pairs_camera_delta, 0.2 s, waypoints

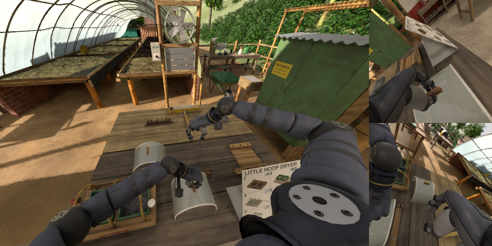R 59 76 616, -1 78 62, -96 -18 22, 29, tips 15 25 124, 24 69 126, 6 69 125, -10 40 66, -22 39 59. L 45 311 612, 0 78 62, -98 13 -17, 7, tips 15 -35 124, 24 -57 125, 7 -57 125, -9 -40 59, -21 -39 54. Base. Head -28 38. Camera 775, 0 -78 -62

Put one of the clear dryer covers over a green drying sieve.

R: position x=+0 y=+0 z=+0 grip=-1 thumb thumb_x=+0 thumb_y=+0 thumb_z=+0 middle middle_x=+0 middle_y=-1 middle_z=+0 little little_x=+1 little_y=+0 little_z=+0 | L: position x=-3 y=-19 z=-15 rotation rx=+0.0 ry=-0.8 rz=-0.6 grip=-7 thumb thumb_x=+1 thumb_y=-16 thumb_z=-6 index index_x=-2 index_y=+8 index_z=-3 middle middle_x=-1 middle_y=+7 middle_z=-4 ring ring_x=-1 ring_y=+0 ring_z=-1 little little_x=+0 little_y=+0 little_z=-2 | base forward=+0 left=+0 turn_left=+0.0
